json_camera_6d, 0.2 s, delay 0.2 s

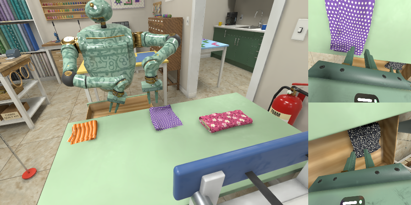R -275 54 1013, -34 85 39, -91 -20 -37, 26. L -6 -8 879, 6 88 46, -98 14 -12, 30. Base. Camera 1338, -5 -86 -51
{"right": {"position": [-0.275, 0.054, 1.013], "rotation": [0.238, 0.484, -0.842, -0.908, -0.197, -0.370], "gripper": 0.026}, "left": {"position": [-0.006, -0.008, 0.879], "rotation": [0.172, 0.447, -0.878, -0.983, 0.136, -0.124], "gripper": 0.030}, "base": [0.000, 0.000, 0.000]}

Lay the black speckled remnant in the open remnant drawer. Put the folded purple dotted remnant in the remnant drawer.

{"right": {"position": [-0.312, 0.037, 0.998], "rotation": [0.239, 0.488, -0.839, -0.958, -0.021, -0.286], "gripper": 0.026}, "left": {"position": [-0.007, -0.008, 0.879], "rotation": [0.172, 0.447, -0.878, -0.983, 0.136, -0.124], "gripper": 0.030}, "base": [0.000, 0.000, 0.000]}
